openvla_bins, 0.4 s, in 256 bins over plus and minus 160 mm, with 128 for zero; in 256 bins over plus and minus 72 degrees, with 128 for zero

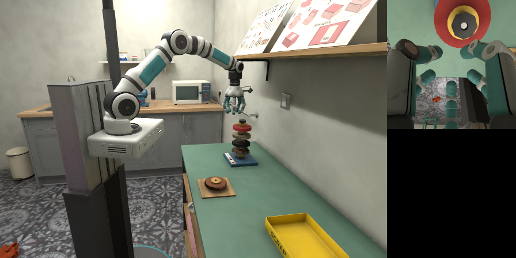R 237 -106 1251, 1 95 30, -70 22 -68, 52, tips 0 -34 147, 32 -11 146, 20 27 147, -20 27 147, -32 -11 146. Base. Camera 1413, 0 -95 -30

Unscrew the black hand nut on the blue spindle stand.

166 149 127 128 128 128 83 128 128 128 128 128 128 128 128 128 128 128 128 128 128 128 128 128 128
